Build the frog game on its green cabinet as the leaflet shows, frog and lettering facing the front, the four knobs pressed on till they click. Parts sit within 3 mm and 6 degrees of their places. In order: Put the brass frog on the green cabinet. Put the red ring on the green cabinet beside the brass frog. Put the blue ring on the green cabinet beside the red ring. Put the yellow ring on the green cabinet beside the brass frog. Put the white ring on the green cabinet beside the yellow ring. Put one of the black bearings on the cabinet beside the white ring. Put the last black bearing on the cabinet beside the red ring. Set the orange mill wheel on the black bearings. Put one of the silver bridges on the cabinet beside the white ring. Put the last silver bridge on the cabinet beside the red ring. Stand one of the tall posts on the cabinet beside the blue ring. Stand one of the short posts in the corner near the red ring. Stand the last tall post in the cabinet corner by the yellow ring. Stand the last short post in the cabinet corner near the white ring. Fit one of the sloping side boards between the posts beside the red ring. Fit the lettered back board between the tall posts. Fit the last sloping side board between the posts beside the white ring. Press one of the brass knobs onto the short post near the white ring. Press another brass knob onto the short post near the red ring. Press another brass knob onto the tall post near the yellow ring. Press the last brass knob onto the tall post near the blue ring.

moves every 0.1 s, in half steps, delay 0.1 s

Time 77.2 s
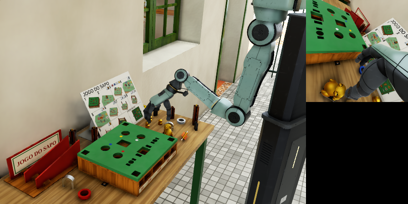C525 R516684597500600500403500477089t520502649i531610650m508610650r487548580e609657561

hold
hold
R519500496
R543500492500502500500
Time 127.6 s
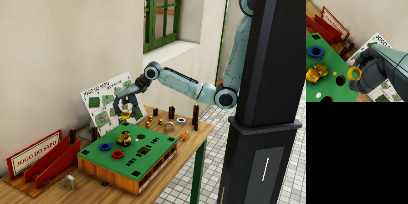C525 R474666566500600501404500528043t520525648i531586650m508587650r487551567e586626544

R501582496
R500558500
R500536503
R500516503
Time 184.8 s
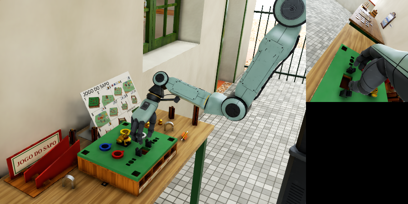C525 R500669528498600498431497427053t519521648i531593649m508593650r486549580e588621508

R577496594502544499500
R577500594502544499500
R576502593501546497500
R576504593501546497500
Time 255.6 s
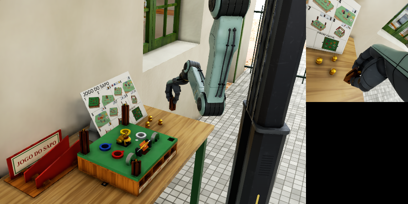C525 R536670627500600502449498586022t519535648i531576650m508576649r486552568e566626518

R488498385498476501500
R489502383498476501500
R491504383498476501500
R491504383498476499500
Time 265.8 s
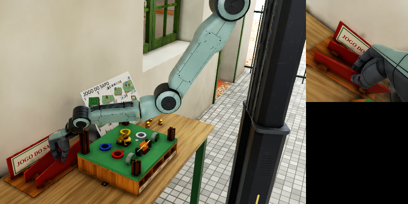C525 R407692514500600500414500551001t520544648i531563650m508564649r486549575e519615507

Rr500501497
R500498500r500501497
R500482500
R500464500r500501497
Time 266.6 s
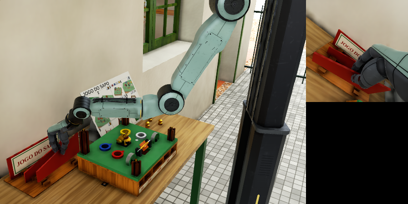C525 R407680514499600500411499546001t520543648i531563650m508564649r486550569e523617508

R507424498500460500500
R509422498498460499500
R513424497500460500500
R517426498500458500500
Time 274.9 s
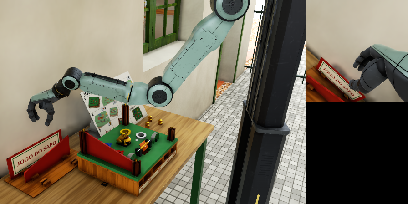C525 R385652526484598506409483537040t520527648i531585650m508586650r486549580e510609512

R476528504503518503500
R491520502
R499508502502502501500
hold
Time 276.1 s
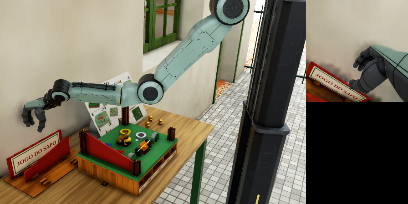C525 R379662527483598511416480550040t520527648i531585650m508586650r486549580e502608510

R500544500e500542500
R500530500e500538500
hold
R500502500
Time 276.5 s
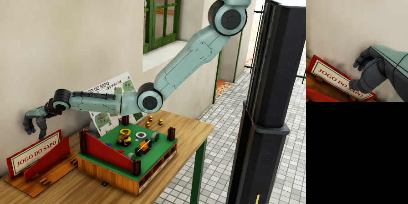C525 R378670527483598511416480550040t520527648i531585650m508586650r486549580e502617510

hold
hold
hold
R497516503497500497500t500502500i500499500m500498500
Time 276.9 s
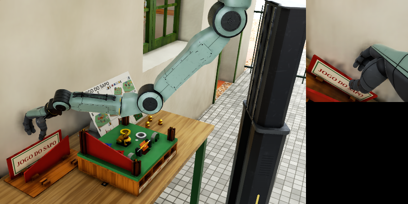C525 R378670527483598511416479550040t520527648i531585650m508586650r486549580e502617510

R492530506496500493500t500505500i500496500m500495500
R487544509494500490500
R487552511492500490500t500504500i500496500m500495500
R492548508494500492500t500504500i500496500m500495500
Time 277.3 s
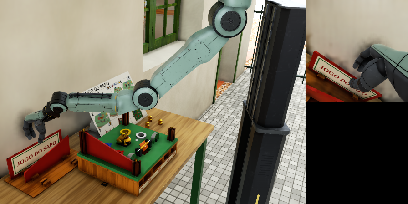C525 R377678529489599507415486551031t520531648i531582650m508581650r486549580e498613511

R495538503m500495500
R498528499t500503500i500496500m500495500
R500518500t500503500i500496500m500495500
R500510500t500504500m500495500
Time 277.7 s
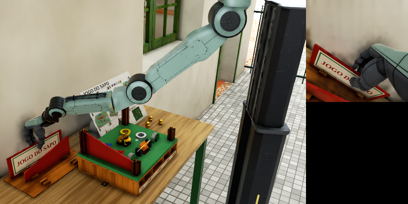C525 R376685529491599505415490551023t520535649i531578650m508575650r486549580e492608512

Ri500496500m500495500
Rt499504500i500496500m500495500
Rt499504500i500496500m500495500
Rt500504500i500496500m500495500
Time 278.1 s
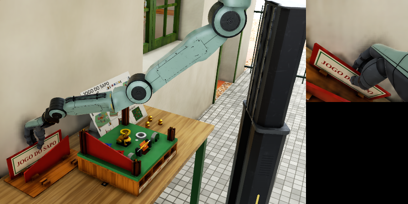C525 R376686529491599505415489551013t520539649i531573650m508569650r486549580e492608512

Rt500504500i500496500m500495500
Rt500504500i500496500m500495500
Rt500502500i500496500m500499500
Rt500499500i500496500
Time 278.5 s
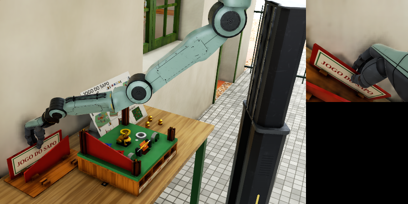C525 R376685529491599505415489551005t519542649i531568650m508565651r486549580e492608512

Ri500495500
Ri500495500
Rt501508498i499499499m500496498r500500499
Rt501516496i498497498m499493497r500500496
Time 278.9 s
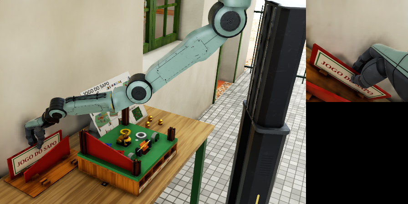C525 R376686529491599505415489551005t519541649i531564650m508565650r486549580e492608512

Rt502521493i498495497m499491496
Rt502518494i498493497r500500496
R500500500i499492497m499490495r500500497
R500484500r500500497
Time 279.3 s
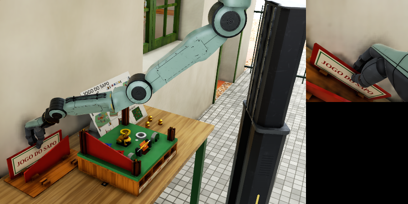C525 R376686529491599505415489551001t520545648i530565649m508564650r486549575e492608512

R498462499r500501497
R500438500
R502420501t501517494r500501497
R507406504
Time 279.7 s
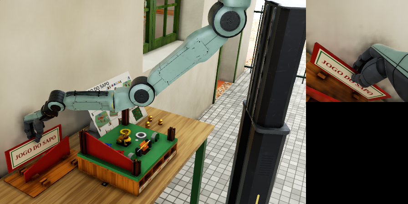C525 R376675529491599505415489551001t520544648i531565649m508564650r486550572e494610512

R513398506r500501497
R523396508499500498500
R532400511
R545406517r500501498
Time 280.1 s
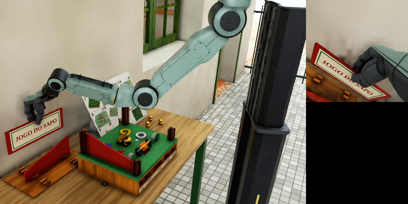C525 R380652531491599505415489551001t520544648i531565649m508564650r486551569e498614513

R561416521
R576430525
R585444530499500496500
R595464532
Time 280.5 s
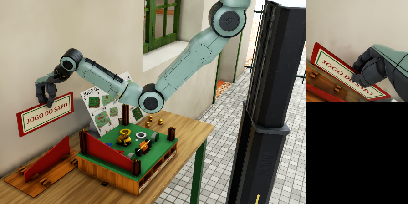C525 R392636535490599505415489551001t520544648i531565649m508564650r486551567e504619515

R599478534
R602490535
R604496535
R604502537
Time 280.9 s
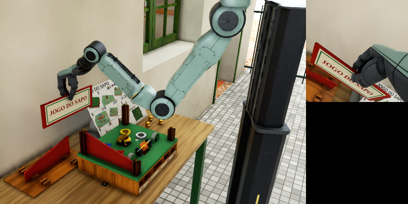C525 R417630543491600505414490551001t520544648i531565649m508564650r486551567e516627517

R604504537499500496500
R604504535
R601504534
R587504530
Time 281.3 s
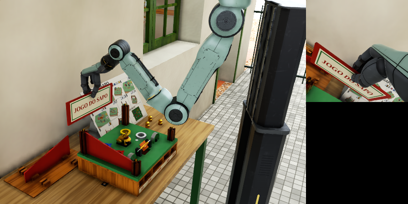C525 R440630550492600504414491550001t520544648i531565649m508564650r486551567e532634519

R568506523
R537516515
R513524506
R503518503
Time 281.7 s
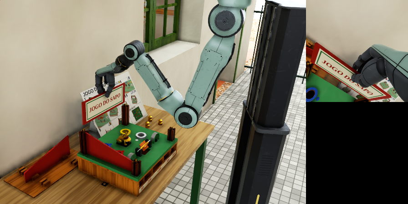C525 R452631554492600504414491551001t520544648i531565649m508564650r486551567e542637519

R502508501501500498500
hold
hold
R501502502496498501500
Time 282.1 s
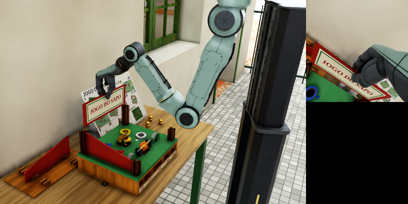C525 R452633554493600504414492550001t520544648i531565649m508564650r486551567e544637519

R503502505493496502500
R501506504
R501510502
R500516500499500502500
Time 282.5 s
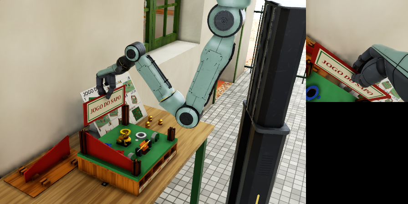C525 R452633555492600501413493549001t520544648i531565650m508564650r486551567e544637519

R500520500
R503516503
R503512505
R503516505
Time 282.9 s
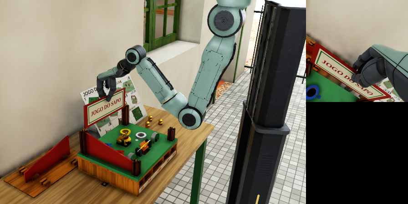C525 R453637556491600501413492549001t520544648i531565649m508564650r486551567e547638518

R502522501
R499522498502500499500
R497520495
R497512495
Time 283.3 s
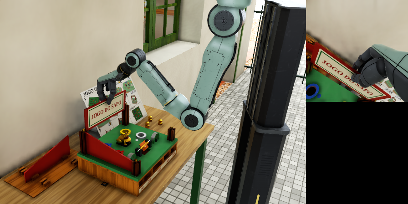C525 R453641556492600502413492549001t520544648i531565650m508564650r486551567e549639517

hold
R502502501t500516494i498493497m499490495
hold
hold
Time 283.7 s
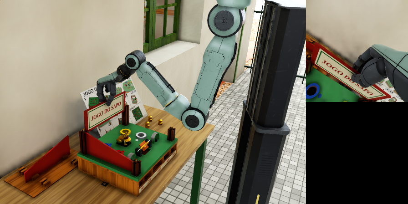C525 R453642555492600502413492549001t519544648i531564649m508564650r486551567e550639517

hold
R498516499
R498532499502500499500
R499546498
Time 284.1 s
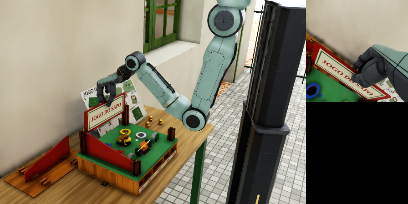C525 R452644555492600502413492549001t519544648i530564649m508564650r486551567e551639517

R499554498502500499500
R501558498
R501558498502500501500
R499550498502500501500
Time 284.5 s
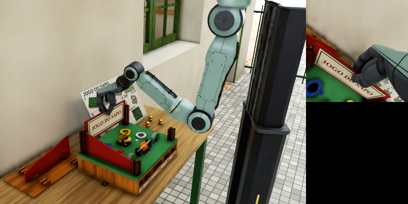C525 R452656555494600504413493549001t519544648i530564649m508564650r486551567e556640514

R499538498
R501528498
R500518500502500501500
R500508500
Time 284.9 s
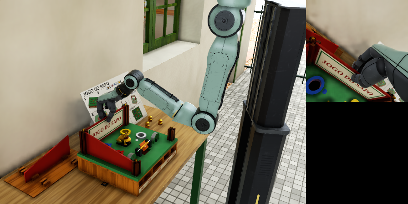C525 R452663555494600504413492549001t519544648i530564649m508564650r486551567e559640513

hold
hold
R500504500t500508498i499497499m500495498
Rt501500500i500499500m500499500
Rt500499500i500501500m500501500
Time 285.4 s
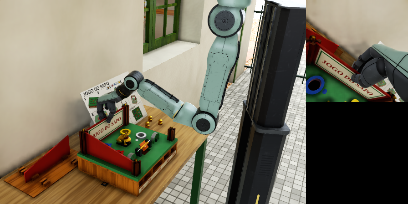C525 R452664555493600505413492549001t519544648i530564649m508564650r486551567e560640513

hold
Rt500500499i500501500m500501500
Rt500499500i500502500m500501500
Rt500495500i500506500m500506500r500500501
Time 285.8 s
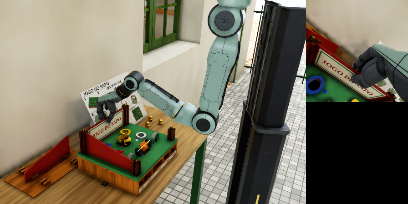C525 R452664555493600505413492549005t520542648i530566650m508565650r486551567e560640513

Rt500494500i500507500m500509499r500498506
Rt500496500r500497508
R500498500t500501500i500502500m500503500r500497508
R500482500t500498500i500504500m500503500r500499507
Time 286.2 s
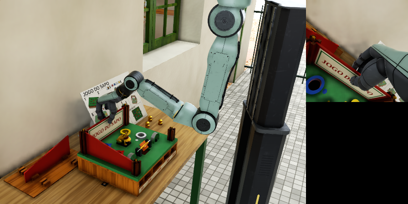C525 R452664555494600505413492549018t519537648i530573650m508574649r486549573e560640513

R496462499t500495500i500507500m500506500
R478446490499500498500t500490500i500510500m500510500r500500503
R456440478t500490500i500510500m500510500
R425456463499502498500t500494500r500500501
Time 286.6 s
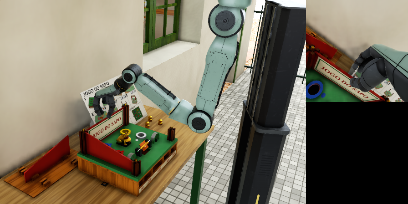C525 R449655553494600505413493549031t519531648i530581649m508581649r486548579e555640514

R402476450499502498500
R393490443497500497500
R393496443497500497500
R393502443
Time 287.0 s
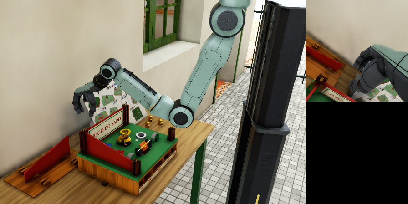C525 R428649542497600503413496550040t519527648i530586649m508586649r486548580e536635516

R395512446498502499500
R398528447498502499500
R406544451498500499500
R422564460498500499500
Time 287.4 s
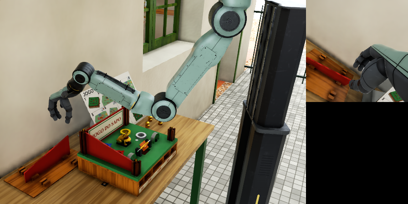C525 R405653530499600502414498551040t519527648i530586649m508586649r486548580e516627513

R438582468498502501500
R460588481498502501500
R480582490498500501500
R492566498
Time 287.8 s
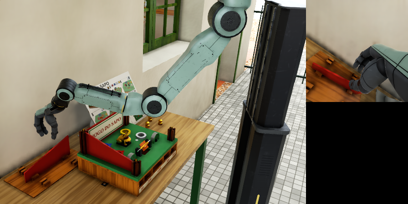C525 R393670523501600501414501552040t519527648i531586649m508586649r486548580e507621511

R499546502
R501526502
R502512501
hold
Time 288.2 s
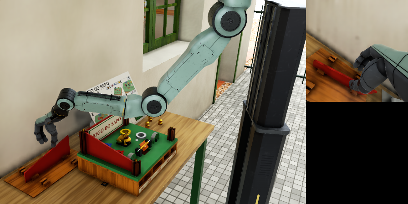C525 R392678523500600500414500551040t519527648i530586649m508586649r486548580e506621511

R500504500
Rt500501500i500501500
R499512502t500505500i500498500m500497500
R499522502i500497500m500496500
